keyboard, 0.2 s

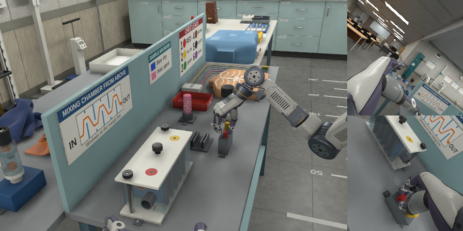R 162 587 1026, 0 100 0, -99 0 -17, 14, tips 15 31 125, 24 59 126, 6 59 126, -10 41 66, -21 39 60. L -32 307 296, -25 3 97, 92 31 23, 96, tips 15 12 123, 21 -106 124, 4 -106 125, -13 -107 122, -28 -104 102. Base. Camera 674, -2 45 89, 100 4 0

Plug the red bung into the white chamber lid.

R> x14 thumb 1 5 -2 index -1 0 -2 middle 0 0 -1 little 0 0 -1
